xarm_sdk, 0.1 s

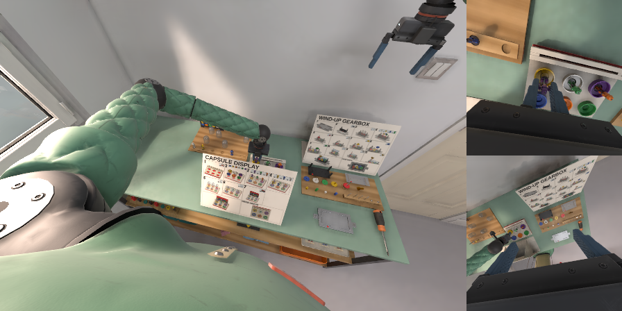R 851 -254 594, 0 0 -100, 0 -100 0, 110. L 709 112 73, 0 0 -100, 16 -99 0, 22. Base. Head 22 52. Camera 137 27 838, 56 23 -79, 37 -93 0
right.set_servo_cartesian([850.9, -254.4, 593.7, 180.0, 0.1, 0.0])
right.set_gripper_position(850)
left.set_servo_cartesian([709.1, 112.2, 73.0, -179.9, 0.0, 9.4])
left.set_gripper_position(172)
base.move(0.0, 0.0, 0.0)
head.move(22.0, 51.9)

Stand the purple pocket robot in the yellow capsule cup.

right.set_servo_cartesian([851.0, -254.5, 593.6, 179.9, 0.0, 0.0])
left.set_servo_cartesian([708.6, 112.9, 61.6, -179.9, 0.0, 9.4])
left.set_gripper_position(96)
